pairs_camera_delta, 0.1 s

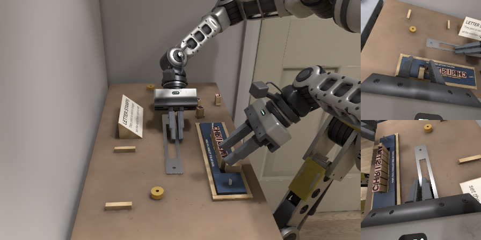R -9 40 814, 5 96 -27, -100 2 -9, 8. L 101 66 664, -72 62 32, -6 -51 86, 40. Base. Camera 468, 2 -86 -51

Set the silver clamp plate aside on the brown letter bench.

R: position x=+0 y=+0 z=+0 rotation rx=+0.0 ry=+0.0 rz=+0.1 grip=+15 | L: position x=+26 y=-4 z=+10 rotation rx=+0.0 ry=-1.1 rz=-0.1 | base forward=+0 left=+0 turn_left=+0.0
